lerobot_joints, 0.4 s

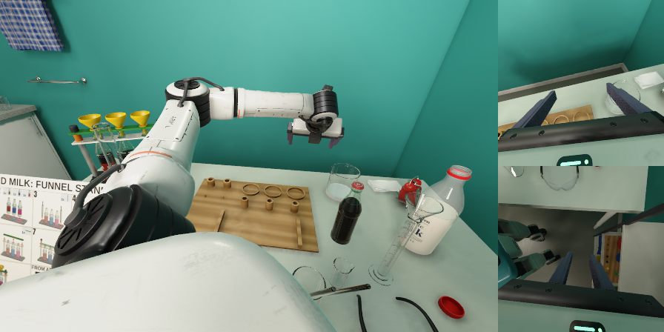R joints 125 58 -113 127 106 -74 11, 377 -190 196, 12 17 -98, 81 -59 0, 42. L joints 121 72 -123 92 -127 74 -100, 552 614 224, 42 59 -68, 81 -59 0, 126. Torso joints 397. Base. Head 68 32. Camera 104 83 538, 32 79 -53, 93 -38 0
{"right_j1.pos": 125.0, "right_j2.pos": 58.3, "right_j3.pos": -113.0, "right_j4.pos": 127.4, "right_j5.pos": 106.4, "right_j6.pos": -73.8, "right_j7.pos": 10.9, "right_grip.pos": 33, "left_j1.pos": 121.0, "left_j2.pos": 72.1, "left_j3.pos": -123.4, "left_j4.pos": 92.4, "left_j5.pos": -127.2, "left_j6.pos": 74.0, "left_j7.pos": -100.2, "left_grip.pos": 98, "t1.pos": 397.1, "forward.pos": 0.0, "left.pos": 0.0, "turn_left.pos": 0.0, "pan.pos": 67.9, "tilt.pos": 31.9}

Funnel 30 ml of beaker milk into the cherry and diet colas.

{"right_j1.pos": 125.0, "right_j2.pos": 58.3, "right_j3.pos": -113.0, "right_j4.pos": 127.4, "right_j5.pos": 106.4, "right_j6.pos": -73.8, "right_j7.pos": 10.9, "right_grip.pos": 33, "left_j1.pos": 115.1, "left_j2.pos": 79.3, "left_j3.pos": -125.3, "left_j4.pos": 97.8, "left_j5.pos": -135.8, "left_j6.pos": 51.8, "left_j7.pos": -108.5, "left_grip.pos": 98, "t1.pos": 397.1, "forward.pos": -0.2, "left.pos": 0.0, "turn_left.pos": 0.0, "pan.pos": 67.9, "tilt.pos": 31.9}
